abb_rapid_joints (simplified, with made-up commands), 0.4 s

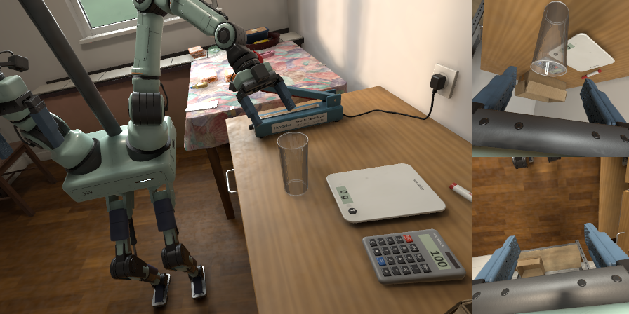R joints -54 23 -7 70 -18 94 45, 293 47 318, 0 0 -100, 0 100 0, 94. L joints 5 -29 -43 120 -1 23 -37, 175 544 211, 61 29 -74, -43 90 0, 94. Torso joints 232. Camera 774 439 525, -82 -2 -57, 11 98 -18
T_ROB_R: MoveAbsJ [-53.8,23.2,-7.4,70.3,-18.1,94.2,44.9], v10, fine, tool0;
T_ROB_R: g_MoveTo 94.0;
T_ROB_L: MoveAbsJ [5.1,-28.8,-43.3,120.0,-0.7,22.9,-37.4], v10, fine, tool0;
T_ROB_L: g_MoveTo 94.0;
Set_torso [232.1];

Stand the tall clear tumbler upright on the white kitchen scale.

T_ROB_L: MoveAbsJ [-16.9,-20.4,-64.2,117.5,4.8,13.3,-42.5], v300, fine, tool0;
